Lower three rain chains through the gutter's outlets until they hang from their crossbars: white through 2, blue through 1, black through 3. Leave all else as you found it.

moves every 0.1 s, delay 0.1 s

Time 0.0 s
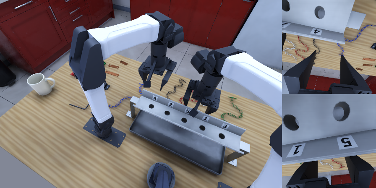C553 R552631322499600500411499546075 L508619349500600501411499546075 E527553

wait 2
E496499
E476497
E446493
E418490
E407488
E419490
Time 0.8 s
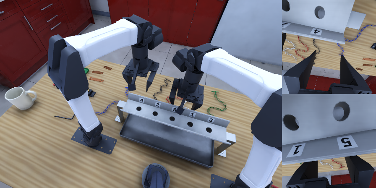C553 R542633330499600500406499534075 L495621351500600501406499534075 E516552

E449493
hold
hold
hold
hold
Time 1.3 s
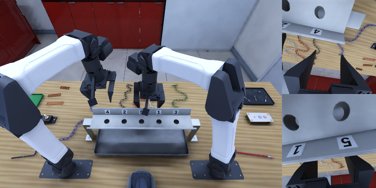C550 R507634339499600500400499501075 L456622343499600500400499500075 E500550

hold
hold
hold
hold
hold
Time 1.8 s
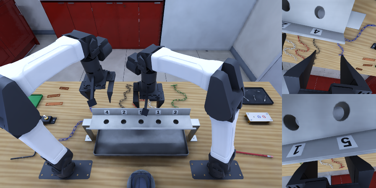C550 R507634339499600500400499500075 L455622343499600500400499500075 E500550

hold
hold
hold
hold
hold
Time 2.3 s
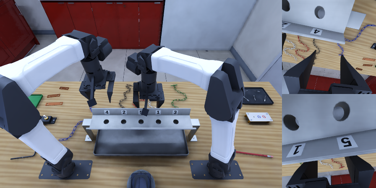C550 R507634339499600500400499500075 L455622343499600500400499500075 E500550

hold
hold
hold
hold
hold
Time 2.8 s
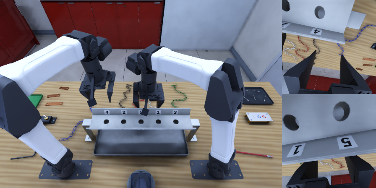C550 R507634339499600500400499500075 L455622343499600500400499500075 E500550

hold
hold
hold
hold
hold
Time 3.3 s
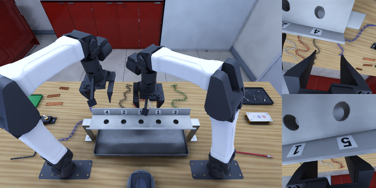C550 R507634339499600500400499500075 L455622343499600500400499500075 E500550

hold
hold
hold
hold
hold
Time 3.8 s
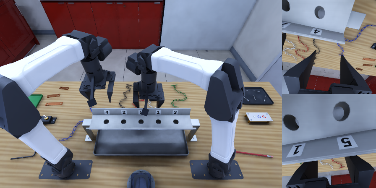C550 R507634339499600500400499500075 L455622343499600500400499500075 E500550

hold
hold
hold
hold
hold
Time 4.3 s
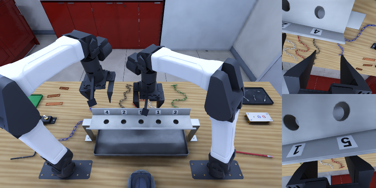C550 R507634339499600500400499500075 L455622343499600500400499500075 E500550

hold
hold
hold
hold
hold
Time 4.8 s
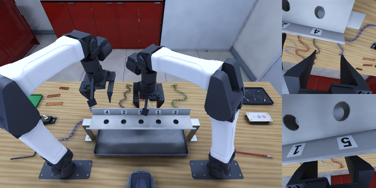C550 R507634339499600500400499500075 L455622343499600500400499500075 E500550

hold
hold
hold
hold
hold
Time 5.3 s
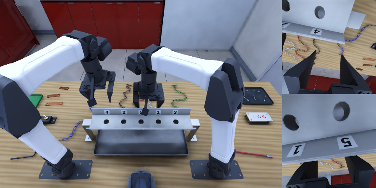C550 R507634339499600500400499500075 L455622343499600500400499500075 E500550

hold
hold
hold
hold
hold
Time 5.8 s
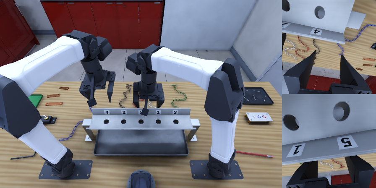C550 R507634339499600500400499500075 L455622343499600500400499500075 E500550

hold
hold
hold
hold
hold
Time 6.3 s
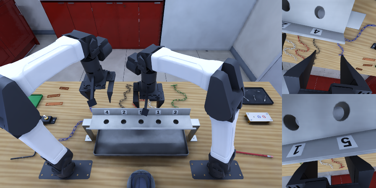C550 R507634339499600500400499500075 L455622343499600500400499500075 E500550

hold
hold
hold
hold
hold
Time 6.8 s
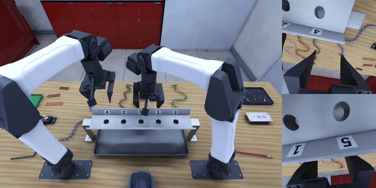C550 R507634339499600500400499500075 L455622343499600500400499500075 E500550

hold
hold
hold
hold
hold
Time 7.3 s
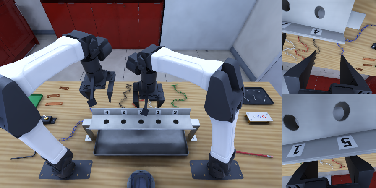C550 R507634339499600500400499500075 L455622343499600500400499500075 E500550

hold
hold
hold
hold
hold
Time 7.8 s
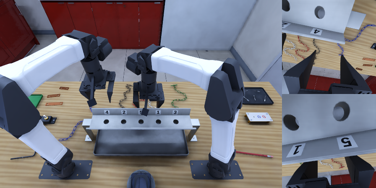C550 R507634339499600500400499500075 L455622343499600500400499500075 E500550

hold
hold
hold
hold
hold
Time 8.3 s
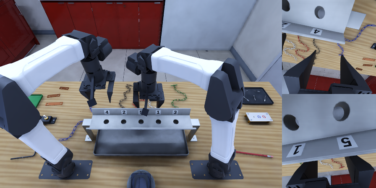C550 R507634339499600500400499500075 L455622343499600500400499500075 E500550

hold
hold
hold
hold
hold
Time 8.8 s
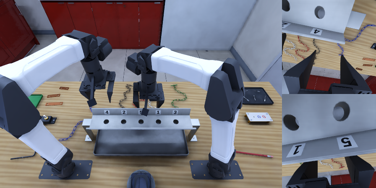C550 R507634339499600500400499500075 L455622343499600500400499500075 E500550

hold
hold
hold
hold
hold
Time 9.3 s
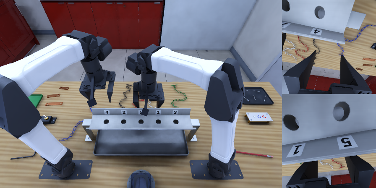C550 R507634339499600500400499500075 L455622343499600500400499500075 E500550

hold
hold
hold
hold
hold
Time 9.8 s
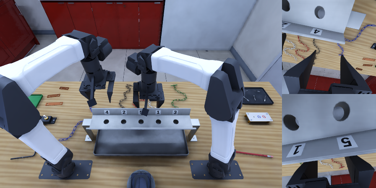C550 R507634339499600500400499500075 L455622343499600500400499500075 E500550

hold
hold
hold
R501497505501497501500
R503494511503492502494
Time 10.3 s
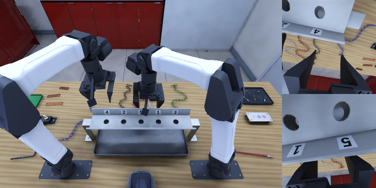C550 R507634339499600500400499500075 L455622343499600500400499500075 E500550

R506487522506483505500
R509482531508475507494
R509480536511470509500
R509482534512468510495
R509486530512467510500
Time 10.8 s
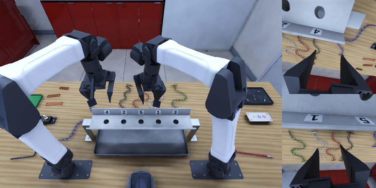C550 R509628350490599508405493471065 L455622343499600500400499500075 E500550

R509490526512466510495
R509496521512465510500
R510501516512465511495
R510508509512465511500
R510515502512466511495
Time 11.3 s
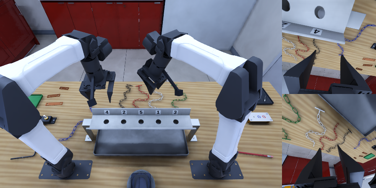C550 R514625361468593515436490424050 L455622343499600500400499500075 E500550

R510523494513466510500
R510530487513467510496
R510537480512468510500
R508542475510470509500
R507540474509475508500
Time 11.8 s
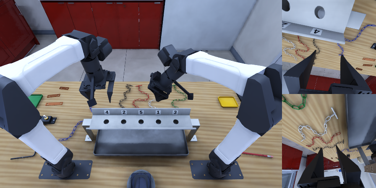C550 R519637357447584509485501401041 L455622343499600500400499500075 E500550

R506534477507481506497
R504523483505487504500
R502513490503493503500
R500505495501497502500
hold
